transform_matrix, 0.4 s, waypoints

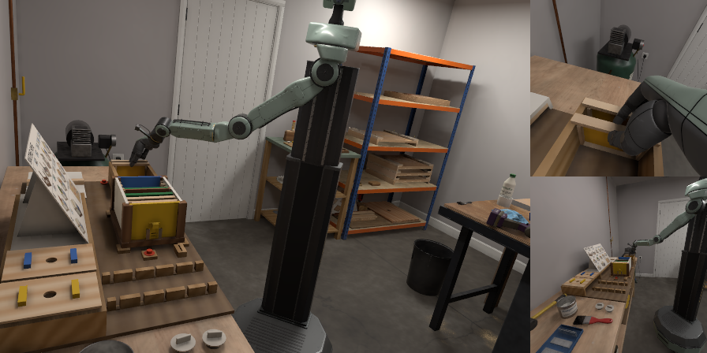R 185 -796 126, 29 -31 -90, -75 -66 -2, 3, tips 19 40 148, 21 71 150, 8 52 83, -13 49 74. Base. Camera 1653 257 679, -92 -25 -29, -31 94 15
matrix: 0.595 -0.748 0.293 0.185 -0.682 -0.663 -0.309 -0.796 0.425 -0.016 -0.905 0.126; gripper: 0.003; thumb: 0.019 0.040 0.148; index: 0.021 0.071 0.150; middle: 0.008 0.052 0.083; ring: -0.013 0.049 0.074
base: 0.000 0.000 0.000

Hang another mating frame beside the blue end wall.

matrix: 0.595 -0.748 0.293 0.185 -0.682 -0.663 -0.309 -0.796 0.425 -0.016 -0.905 0.141; gripper: 0.000; thumb: 0.021 0.056 0.143; index: 0.024 0.056 0.145; middle: 0.008 0.053 0.077; ring: -0.013 0.050 0.070
